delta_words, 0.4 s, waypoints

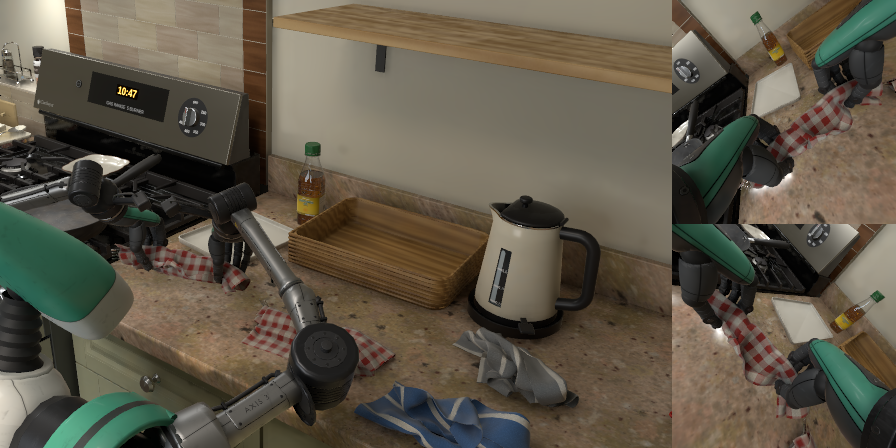R -192 658 1180, -10 99 0, -7 0 100, 1, tips 17 42 122, 21 58 125, 4 57 124, -13 53 122, -28 56 109. L -326 652 1207, 9 100 -3, -44 1 -90, 8, tips 16 -39 123, 21 -61 124, 4 -63 124, -13 -61 122, -27 -62 110. Base. Camera 1638, 2 42 91, 100 -4 0

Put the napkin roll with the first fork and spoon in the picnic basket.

R right 128 up 55 near 12 tipaway 11 cw 20 tipright 4 close 1t499503499i500495498m500499500r500501500 L right 144 up 55 away 31 tipaway 11 cw 19 tipright 4 close 8t501487495i500508497m500502499r500502499l500500500
